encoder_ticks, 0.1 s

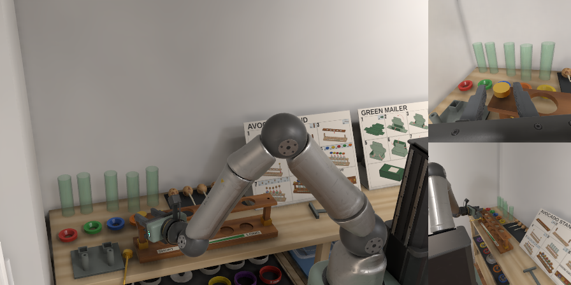R joints 4 34 -12 121 -114 60 -19, 533 -308 153, 33 -92 -20, -94 -33 -3, 40. Torso joints 459. Base. Camera 765 865 985, -30 -84 -45, -95 33 3
2091,2433,1915,3422,748,2731,1832,40,459,0,0,2048

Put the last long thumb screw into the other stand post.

2086,2387,1941,3417,846,2676,1779,37,459,0,0,2048
